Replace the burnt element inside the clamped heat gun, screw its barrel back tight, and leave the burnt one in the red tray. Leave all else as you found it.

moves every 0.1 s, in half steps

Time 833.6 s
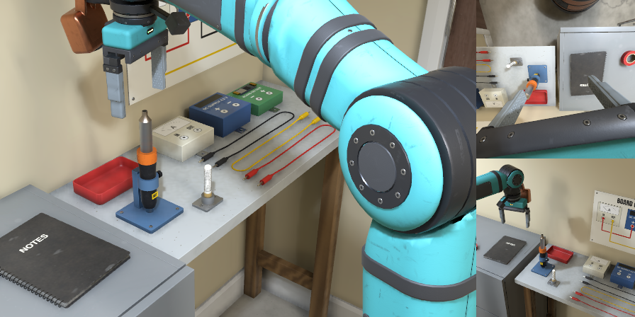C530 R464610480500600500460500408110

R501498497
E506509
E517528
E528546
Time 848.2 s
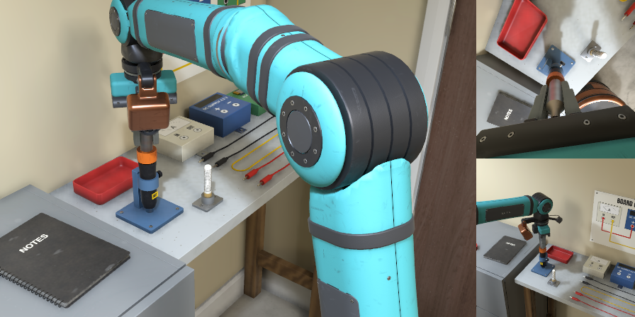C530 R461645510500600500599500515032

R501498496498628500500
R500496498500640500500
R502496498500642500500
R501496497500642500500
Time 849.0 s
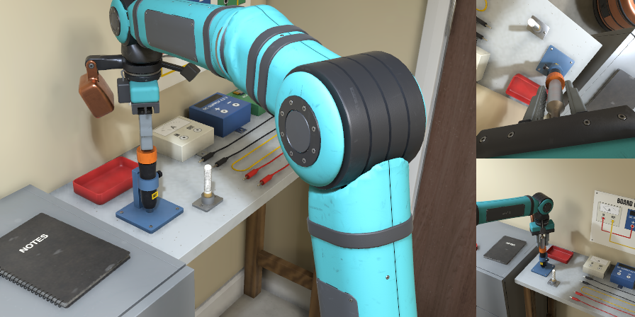C530 R461645510500600499508499400034

R501496496502642500500
R502496496502642500500
R501496498500640500500
R501498497500640500500
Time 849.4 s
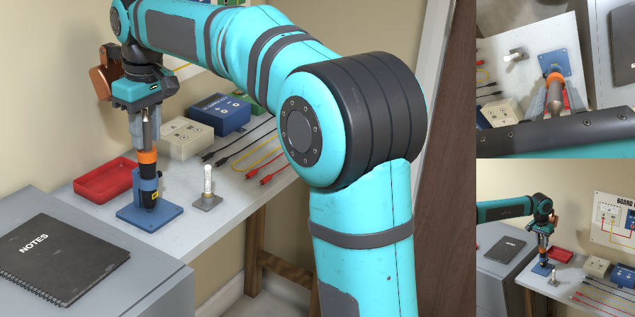C530 R461645510500600500431499427034

R500498497500640500500
R500496497500642500500
R501496498501642498500
R501496498501642498500
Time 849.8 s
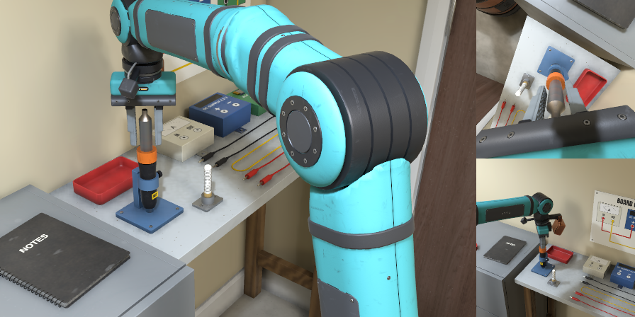C530 R461645510500600500400500502034

R502498498500640500500
R502498498500640500500
R501498497500640500500
R501496497500634500500
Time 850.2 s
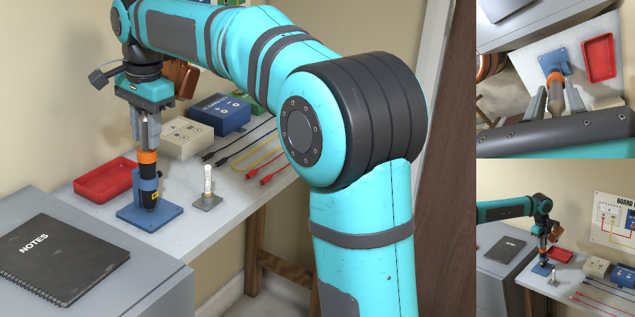C530 R461645510500600500434500575034

R500496497501596499500
hold
hold
R501498498500504500500
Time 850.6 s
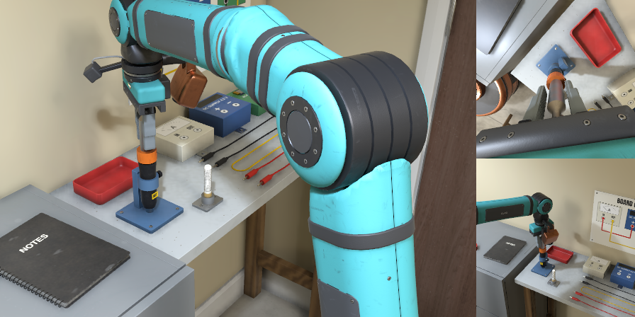C530 R461645510500600500461500592034

hold
hold
hold
R502496496500452500467
R502496496500406500500
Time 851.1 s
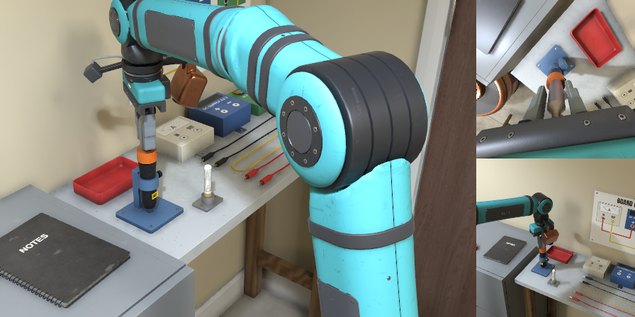C530 R461645510500600500456500590034

R501496498500372500500
R501496498500362500500
R501498499500360500500
R501496497500360500500
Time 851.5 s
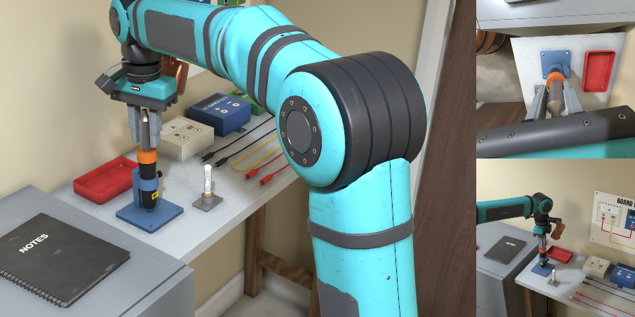C530 R461645510500600500406500533023

R501496497500360500500
R501496496500358500500
R500496496500358500500
R501496496500358500500
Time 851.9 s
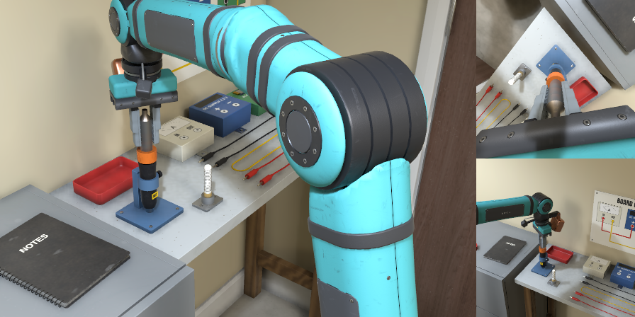C530 R461645510500600500412500453023

R502496496500360500500
R501496496499360502500
R500496497498358501500
R501496497500358500500
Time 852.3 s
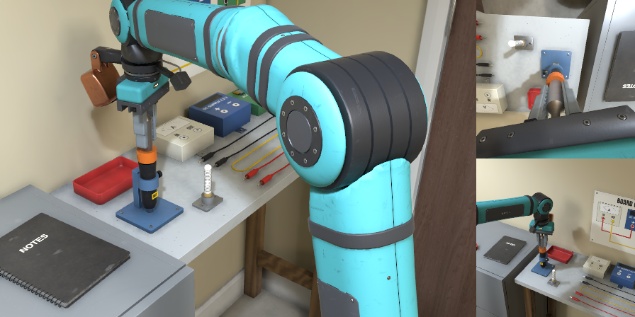C530 R461645510500600500476500403023

R501496496500358500500
R500496496500360500500
R501496496500360500500
R501494496500358500500
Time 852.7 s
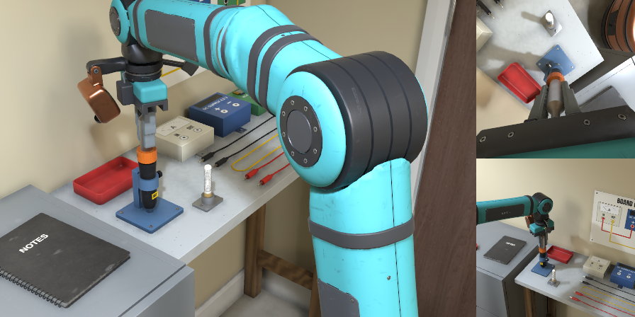C530 R461645510500600500555500417023

R501494496500358500500
R501492496500358500500
R501492494500360500500
R500492496500366500500
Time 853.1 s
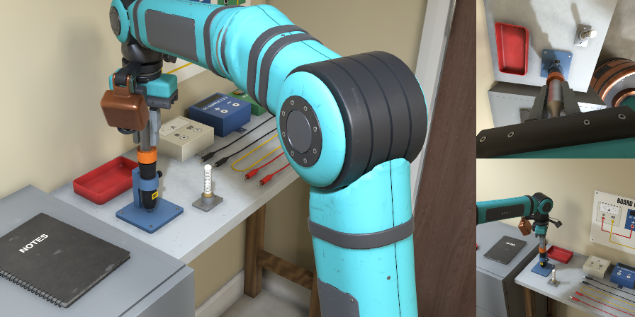C530 R461644510500600500599500485023

R501492496500404500500
hold
hold
hold
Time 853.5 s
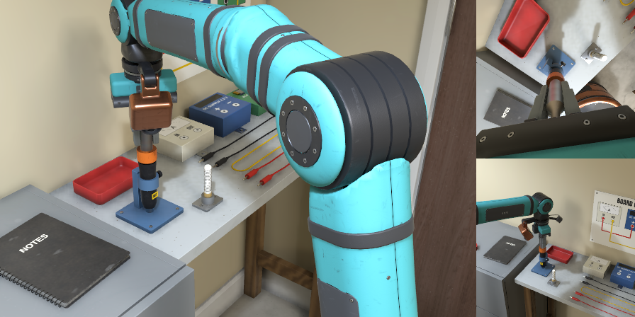C530 R461644510500600500596500527023

hold
hold
R501496498500500500500
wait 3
R501496496500546500511
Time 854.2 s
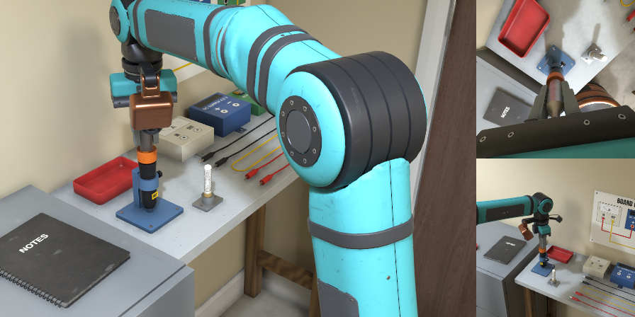C530 R461644510500600500596500527023

R501494496500590500500
R501494496500624500500
R502496496500636500500
R502496498500640500500
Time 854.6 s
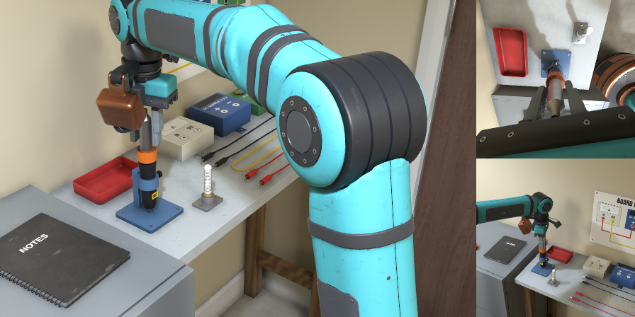C530 R461644510500600500591500458034

R501496497500640500500
R501496497500640500500
R500498497500640500500
R501498498500642500500
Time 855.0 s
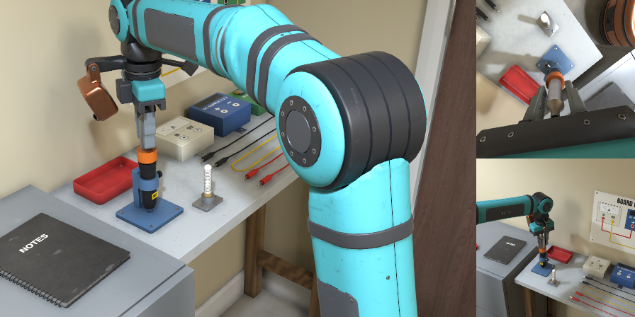C530 R461644510500600499530499405034

R501498498500642500500
R503498496502642500500
R502498496502640500500
R502498498502640500500
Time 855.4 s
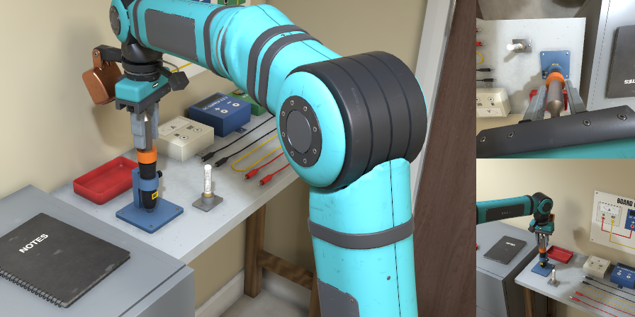C530 R461644510500600500450500414034

R501498497500640500500
R500498497500642500500
R500496497500642500500
R501496498500642500500
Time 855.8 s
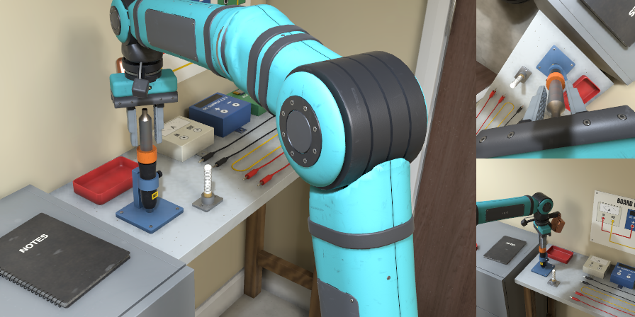C530 R461644510500600499402500479034

R501496498500640500500
R500498498500640498500
R502498498502640498500
R501498497502642499500
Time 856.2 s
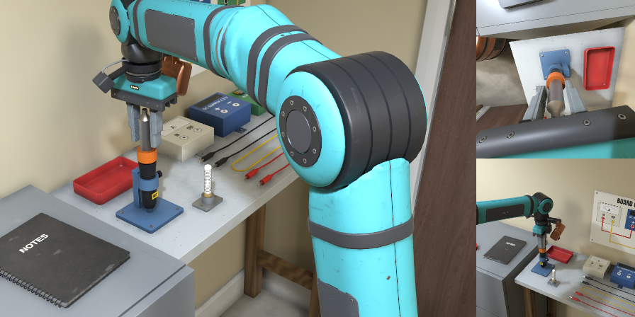C530 R461644510500600500419500558034

R501498497500636500500
R500496497500600500500
hold
R501498498500520500500
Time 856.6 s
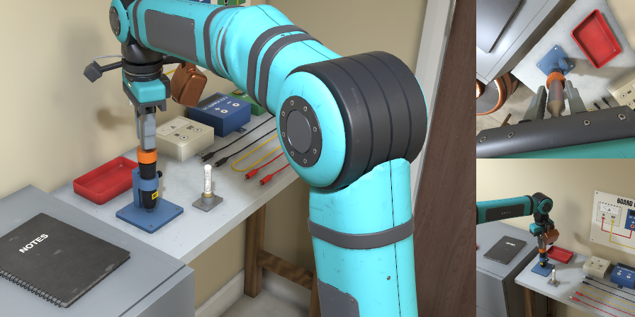C530 R461644510500600500460500592034

hold
hold
hold
R502496496500452500467
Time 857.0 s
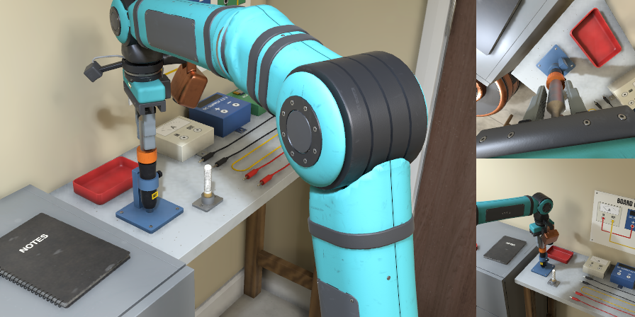C530 R461645510500600500460500592034

R502496496500406500500
R501496498500372500500
R501496496500362500500
R502496496500360500500
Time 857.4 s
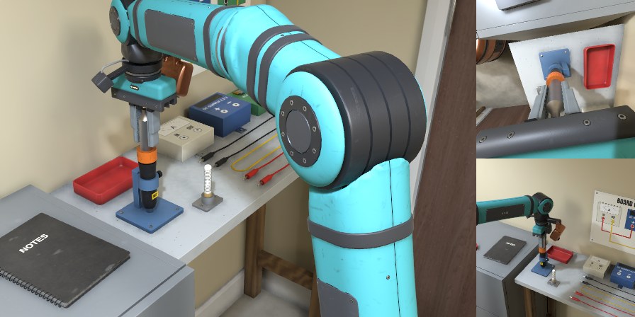C530 R461645510500600500410500543022

R500496496500358500500
R501496496500358500500
R501496496500358500500
R500496496500358500500
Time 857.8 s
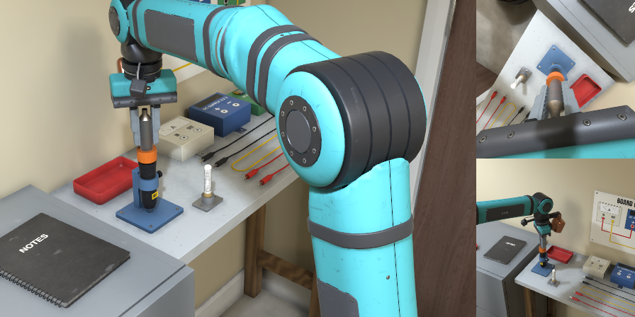C530 R461644510500600500407500462022

R501496496500358500500
R502496496499358502500
R501496496499358502500
R502496496500358500500
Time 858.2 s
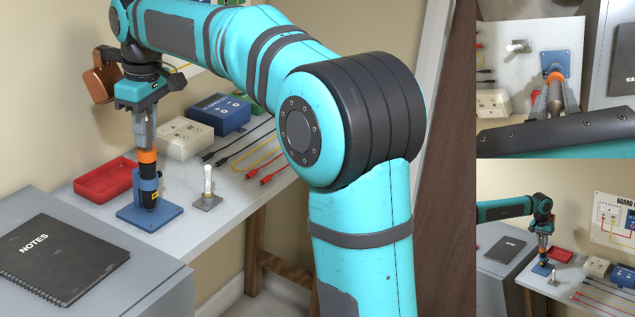C530 R461644510500600500466500406022

R502496495500358500500
R501496496500360500500
R502496496498360500500
R501494496498358500500
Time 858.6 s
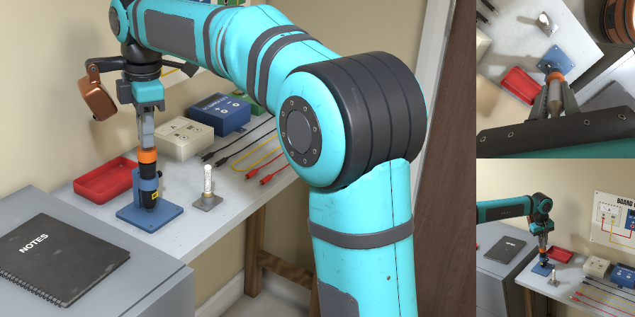C530 R461644510500600500546500411022

R501494496500358500500
R502492497500358500500
R501492496500360500500
R502492496500360500500
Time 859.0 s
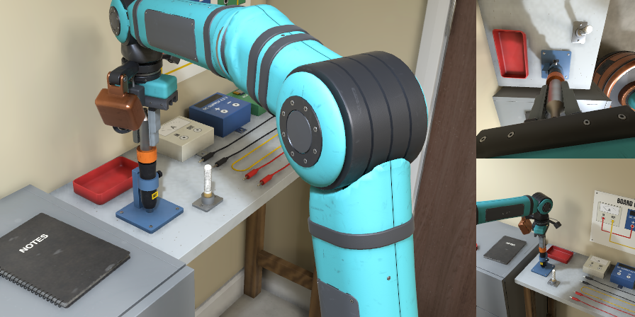C530 R461644510500600500597500475022

R501492497500366500500
R501492496500404500500
hold
hold
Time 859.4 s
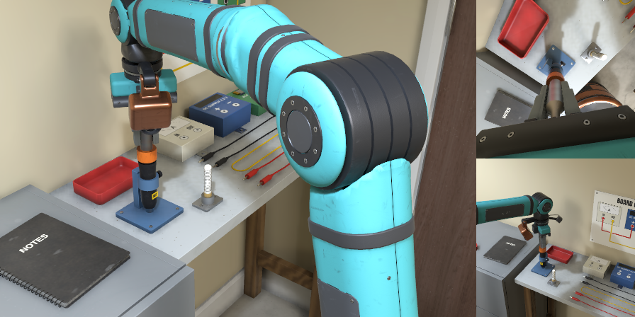C530 R461644510500600500596500526022

R501492496500496500500
hold
hold
hold
R501496498500500500500
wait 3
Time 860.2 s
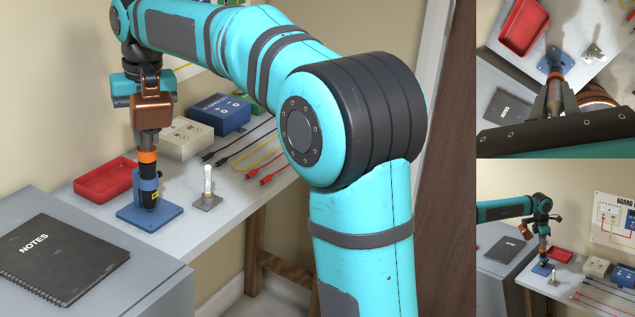C530 R461644510500600500596500528022

R501494496500544500511
R501492496500588500500
R501492496500620500500
R500496498500628500500
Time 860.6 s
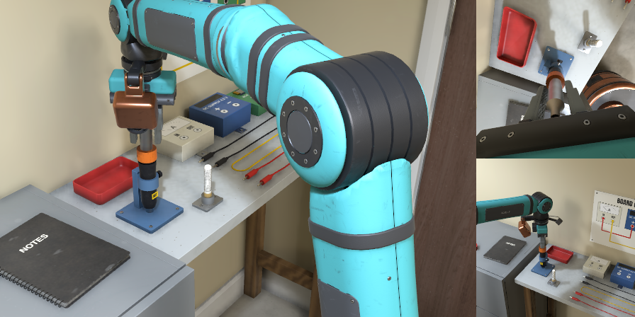C530 R461644510500600500599500489033

R500498498500630500500
R501498497500632500500
R501498497500632500500
R503498497500632500500
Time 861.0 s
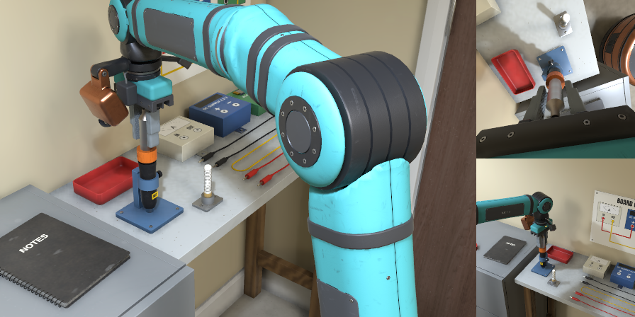C530 R461644510500600500563500423033

R501498498500632500500
R501498498502632501500
R501498498502630501500
R500498496502630500500
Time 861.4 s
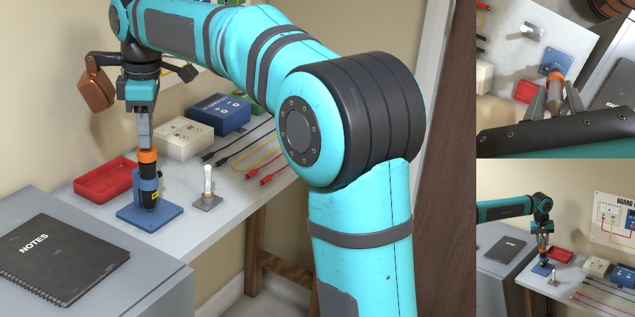C530 R461644510500600500491500400033

R502496496500630500500
R501496498500632500500
R501498497500632500500
R500498497500632500500
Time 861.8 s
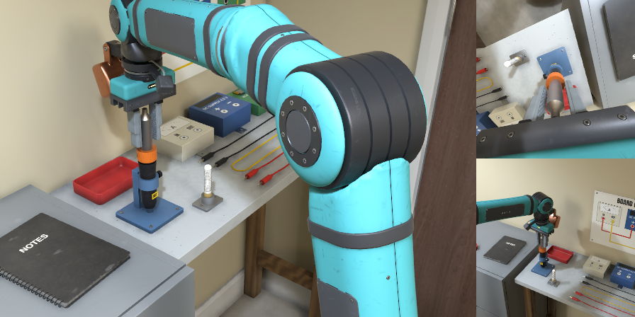C530 R461644510500600499424500435033

R500498497500630500500
R501498498503624499500
R501498498503588499500
hold
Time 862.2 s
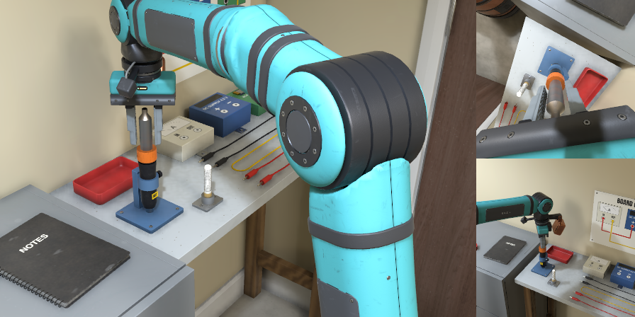C530 R461644510500600500400500501033

R502496498500516500500
R502496498
hold
hold
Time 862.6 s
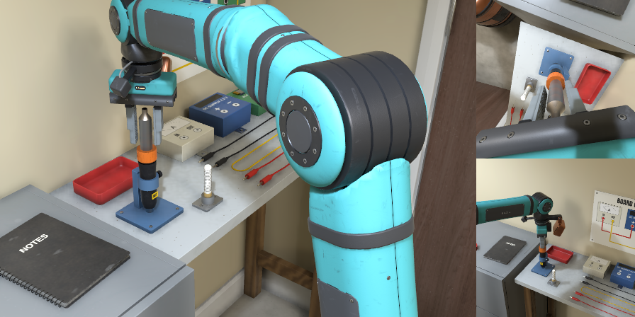C530 R461644510500600500400500508033

R500498498500456500467
R500498498500414500500
R502496498500380500500
R500496498500372500500
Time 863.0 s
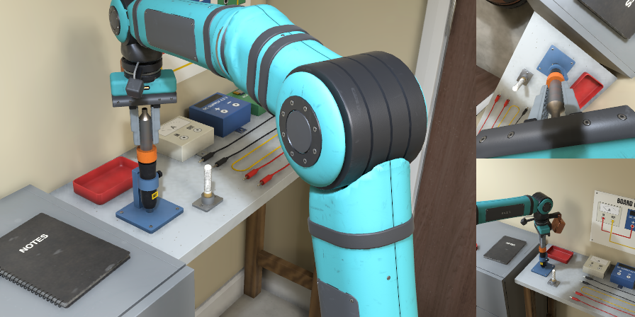C530 R461644510500600500405500469023

R501496498500370500500
R501496498500368500500
R501496496499368502500
R500496497498368501500
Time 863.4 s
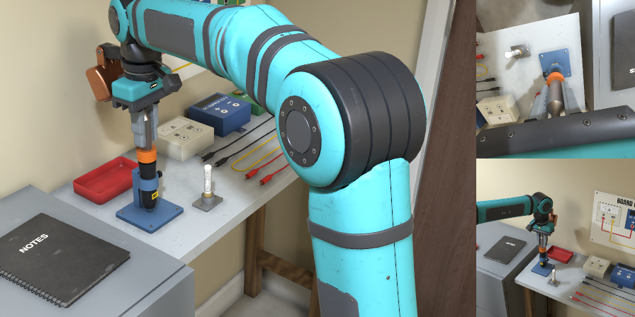C530 R461644510501600500453500412023

R501496497501370502500
R501496498501370502500
R502496496500368500500
R500496496498368500500
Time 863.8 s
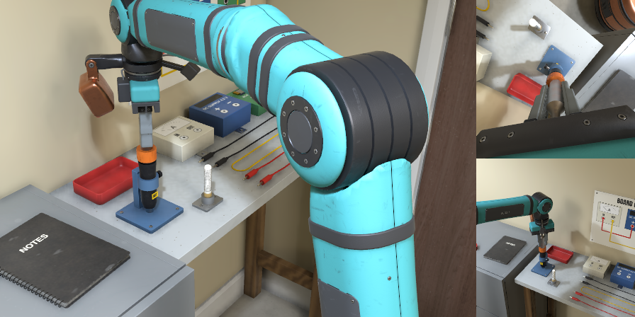C530 R461644510500600501528501404023

R501496496498368499500
R500494496498370499500
R501494496500370500500
R500494497500368500500
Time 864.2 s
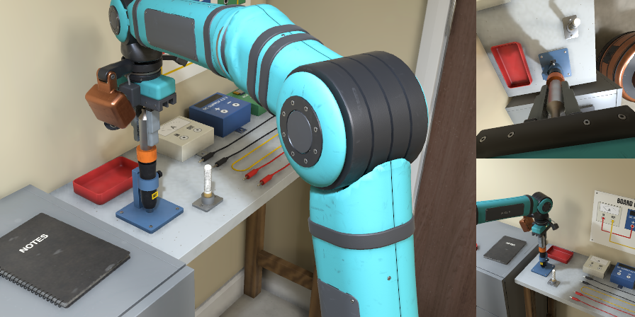C530 R461644510500600501587500451023

R500494496497368499500
R501494496497376499500
R502496498498412500500
R500496496500454500500
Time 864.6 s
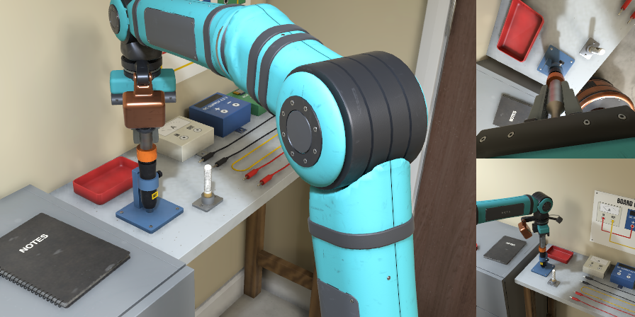C530 R461644510500600500598500520023

R501496496500484500500
hold
hold
hold
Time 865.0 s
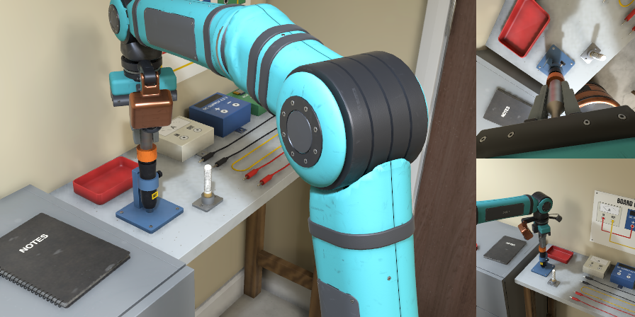C530 R461644510500600500596500527023

R501470496
R501444496
R501418496
R502410499
